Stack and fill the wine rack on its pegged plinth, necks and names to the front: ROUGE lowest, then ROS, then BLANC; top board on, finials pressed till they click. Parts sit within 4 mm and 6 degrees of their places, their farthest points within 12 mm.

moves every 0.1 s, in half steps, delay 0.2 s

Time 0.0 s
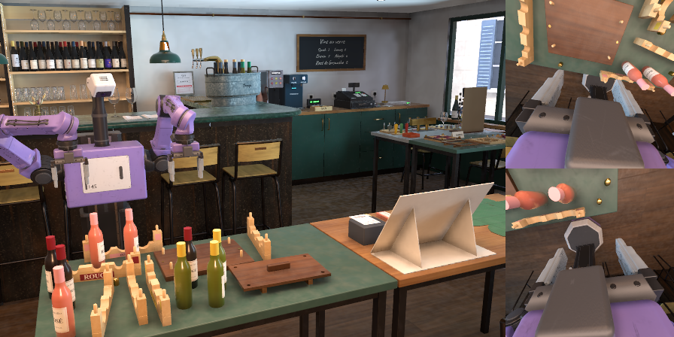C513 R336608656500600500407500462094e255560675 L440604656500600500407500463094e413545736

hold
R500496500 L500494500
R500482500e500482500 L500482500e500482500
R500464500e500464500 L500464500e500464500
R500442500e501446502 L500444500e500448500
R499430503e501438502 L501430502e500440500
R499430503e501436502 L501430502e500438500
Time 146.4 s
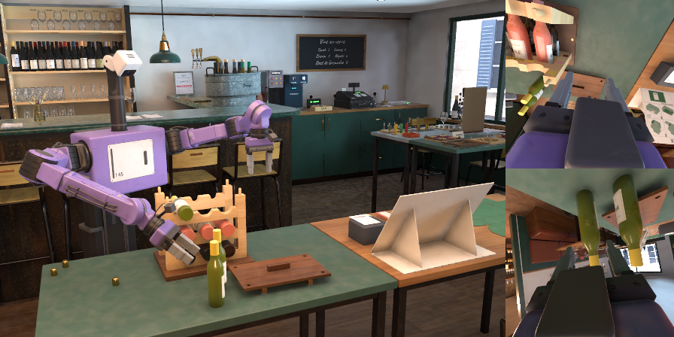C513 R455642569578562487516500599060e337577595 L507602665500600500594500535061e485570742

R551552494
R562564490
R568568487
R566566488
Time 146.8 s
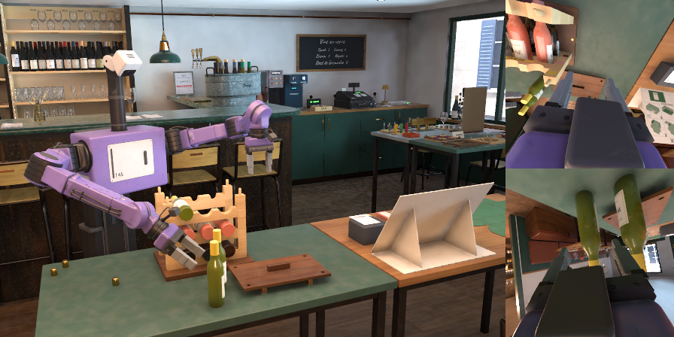C513 R460647568578562488516500599080e344583595 L507602665500600500594500535061e485570742

R560562489
R550554492
R544546493
R534534496
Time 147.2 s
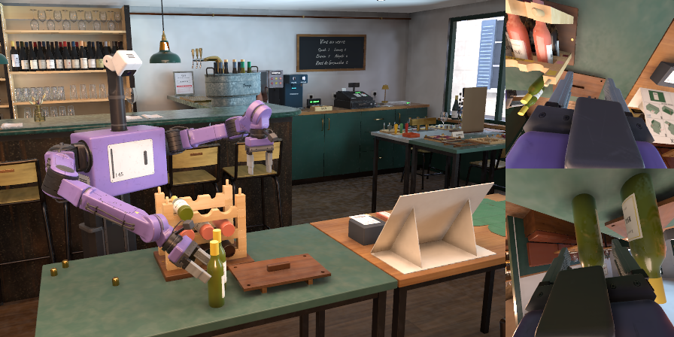C513 R470657567578562488515500599080e354594599 L507602665500600500594500535061e485570742

R525526496
hold
hold
hold
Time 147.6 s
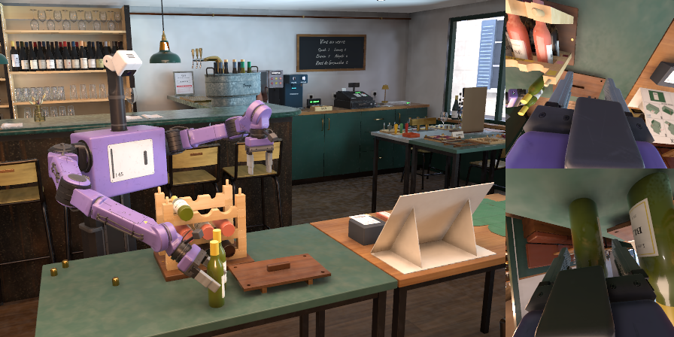C513 R475662566578562488516500599080e360600603 L507602665500600500594500535061e485570742

R500500500
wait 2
R500500500502500499460
R500500500502500499460
R500500500502500499460
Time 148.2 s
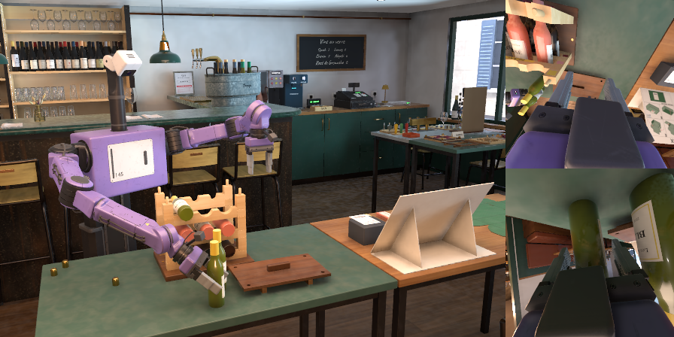C513 R476663566578562488516500599080e360600603 L507602665500600500594500535061e485570742

hold
hold
R500500500500500500460
R500500500500500500490
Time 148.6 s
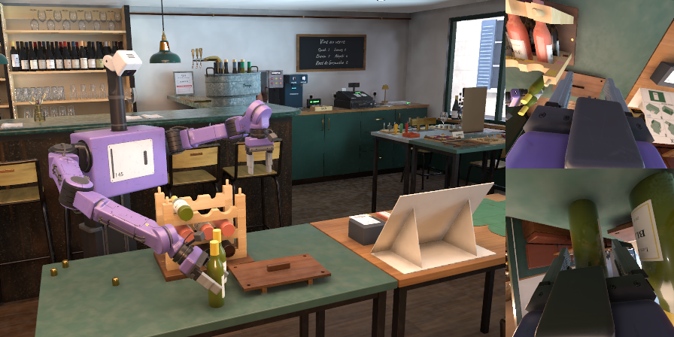C513 R476663566578562488516499599055e360601603 L507602665500600500594500535061e485570742

R500500500500500500490
R500490500498500501490
R500474500
R500446500
R500408500
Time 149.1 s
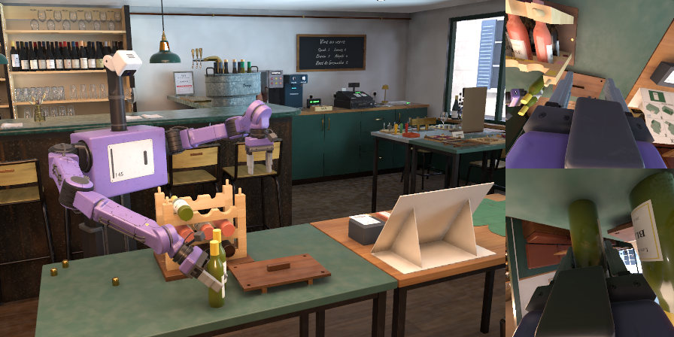C513 R476663566578562488516500599053e360600603 L507602664500600500594500535061e485570742

R498392501
R499398503
R496424502
R499454503
